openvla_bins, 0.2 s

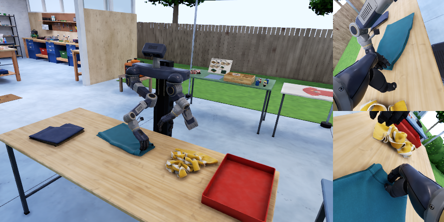R -163 259 1506, -5 93 38, 83 24 -50, 1, tips 16 43 121, 21 60 125, 4 58 125, -12 54 122, -28 56 109. L -5 130 1534, -4 93 37, 100 5 -3, 57, tips 15 -11 124, 21 -83 126, 4 -83 125, -12 -84 122, -28 -85 109. Base. Camera 1627, 4 -93 -37

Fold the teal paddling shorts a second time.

125 117 126 127 128 127 0 128 128 128 128 128 128 128 128 128 128 128 128 128 128 128 128 128 128 128 128 128 151 128 128 128 128 128 128 128 128 128 128 128 128 128 128 128 128 128 128
